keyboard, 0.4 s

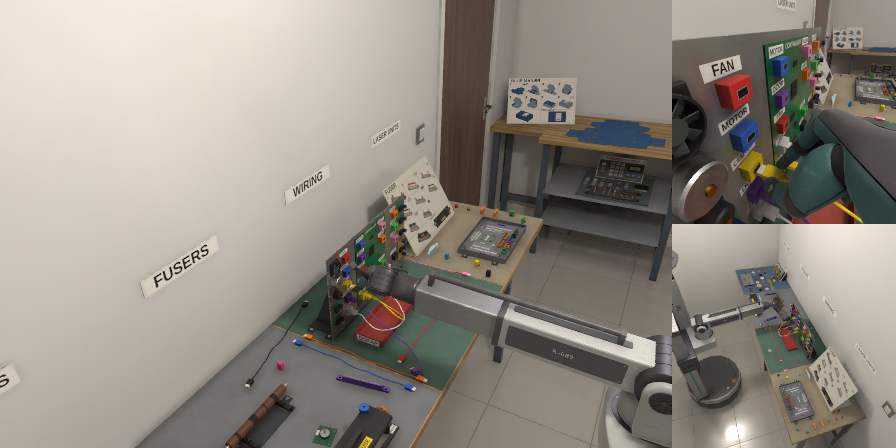R 11 943 1331, -55 76 34, 46 -6 88, 0, tips 19 34 122, 16 60 122, 7 33 70, -8 29 64, -17 31 56. Base. Camera 1964, -3 47 88, 100 6 0

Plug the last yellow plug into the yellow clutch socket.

> a3 w3 i1 q1
